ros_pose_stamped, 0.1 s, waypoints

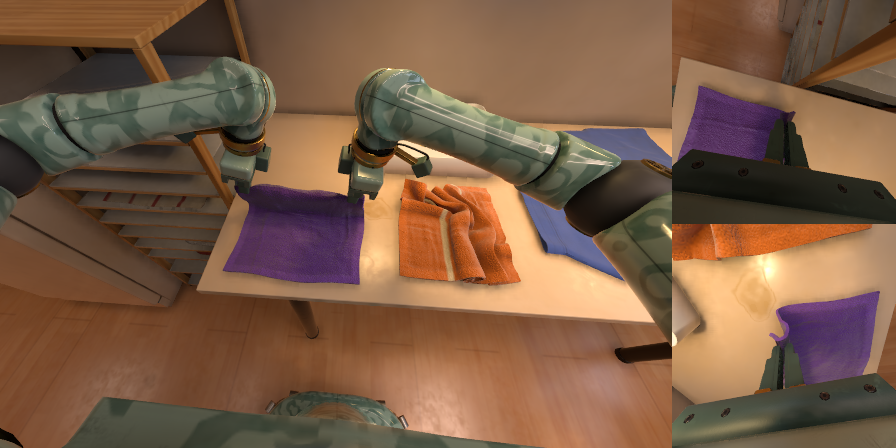R 540 0 99, 12 17 -98, -99 0 -12, 5. L 545 229 100, 7 30 -95, 100 3 9, 4. Base. Head 5 55. Camera 212 6 463, 57 5 -82, 9 -100 0
right_pose: {position: {x: 0.5396, y: 0.0004, z: 0.0989}, orientation: {x: -0.706, y: 0.700, z: 0.018, w: 0.106}}
right_gripper: {position: 0.0046}
left_pose: {position: {x: 0.5448, y: 0.2286, z: 0.1002}, orientation: {x: -0.684, y: -0.713, z: -0.137, w: 0.080}}
left_gripper: {position: 0.0038}
base: {forward: 0.0000, left: 0.0000, turn_left: 0.000}
head: {pan: 0.089, tilt: 0.961}

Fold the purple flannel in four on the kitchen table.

right_pose: {position: {x: 0.5218, y: 0.0018, z: 0.1035}, orientation: {x: -0.709, y: 0.698, z: 0.030, w: 0.091}}
right_gripper: {position: 0.0060}
left_pose: {position: {x: 0.5276, y: 0.2299, z: 0.1030}, orientation: {x: -0.684, y: -0.712, z: -0.143, w: 0.068}}
left_gripper: {position: 0.0000}
base: {forward: -0.0001, left: 0.0004, turn_left: 0.000}
head: {pan: 0.092, tilt: 0.958}
